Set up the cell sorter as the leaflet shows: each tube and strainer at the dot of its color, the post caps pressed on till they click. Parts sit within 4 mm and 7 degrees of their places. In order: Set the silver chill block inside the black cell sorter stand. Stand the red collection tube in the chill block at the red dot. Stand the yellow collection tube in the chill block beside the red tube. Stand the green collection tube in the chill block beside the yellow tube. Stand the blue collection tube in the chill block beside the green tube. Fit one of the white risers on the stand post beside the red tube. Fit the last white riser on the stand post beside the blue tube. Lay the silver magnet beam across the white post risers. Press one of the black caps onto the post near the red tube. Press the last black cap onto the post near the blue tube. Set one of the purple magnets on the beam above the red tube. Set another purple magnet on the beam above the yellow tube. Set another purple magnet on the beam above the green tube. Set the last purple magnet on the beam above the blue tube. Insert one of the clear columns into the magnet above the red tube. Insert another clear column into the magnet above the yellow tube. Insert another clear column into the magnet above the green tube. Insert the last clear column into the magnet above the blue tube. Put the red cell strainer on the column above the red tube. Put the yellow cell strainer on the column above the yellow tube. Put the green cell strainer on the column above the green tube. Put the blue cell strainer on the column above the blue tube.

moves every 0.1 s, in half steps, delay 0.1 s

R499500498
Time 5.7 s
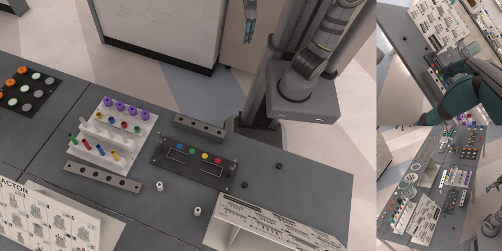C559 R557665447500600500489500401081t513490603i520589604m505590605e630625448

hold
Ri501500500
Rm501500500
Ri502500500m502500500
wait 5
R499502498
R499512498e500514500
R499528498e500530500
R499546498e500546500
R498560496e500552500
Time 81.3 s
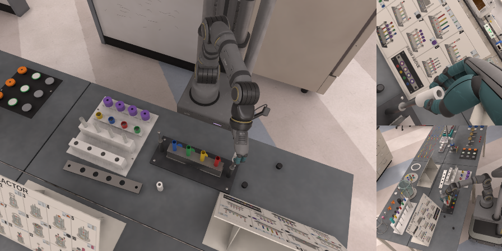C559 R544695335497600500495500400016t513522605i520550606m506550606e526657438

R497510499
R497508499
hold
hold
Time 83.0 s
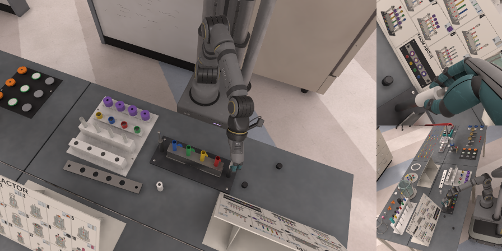C559 R544711335497600500495500400016t513522605i520550605m506550606e526657438

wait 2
Rt500504499i500499499m500498499
R497500499t500499500i500499500m500499500
R497498499i500501500m500501500
R500496500t500498500i500502500m500502500
R500486500t500498500i500503500m500503500
R500472500t500497500i500503500m500503500
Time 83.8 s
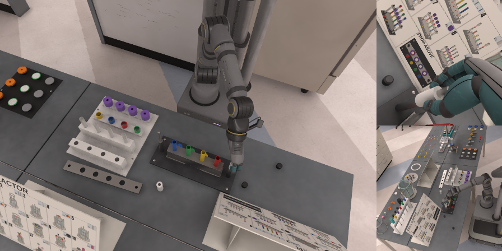C559 R543712335497600500495500400019t513520605i520552605m506551606e526657438

R500450500t500493500i500510500m500511500
R496434500t500488500i500515500m500515500
R479430496500502500500t500491500m500513499
R455438490499506498500t500497500
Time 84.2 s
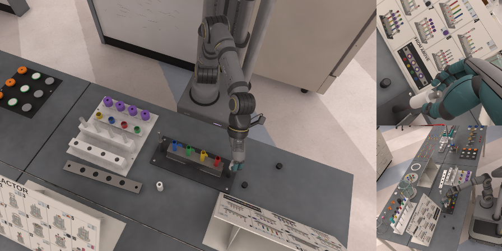C559 R544705335497600500495500400035t513514605i520561606m506561606e526657438

R418466484499512498500
R390496480499516498500
R374524476499518498500
R369540476499518498500
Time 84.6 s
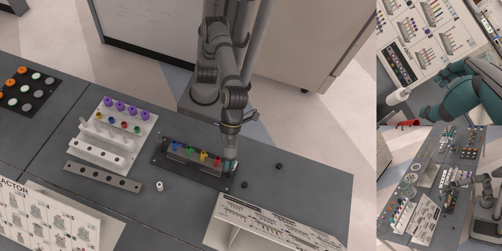C559 R533698333498600500490499401045t513510605i520568605m506568605e525657438

R369550476499518498500
R372554477500518500500
R374560476500518500500
R376562477500516500500
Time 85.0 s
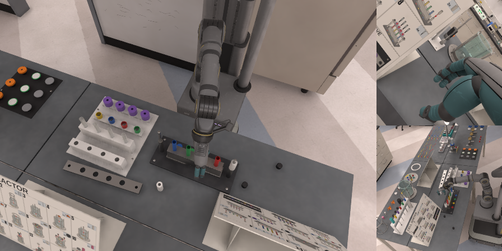C559 R512706329499600500480499402045t513511605i520568605m506568605e523657434

R378568477499516498500
R383572479499516498500
R395576480499516498500
R411574484500512500500
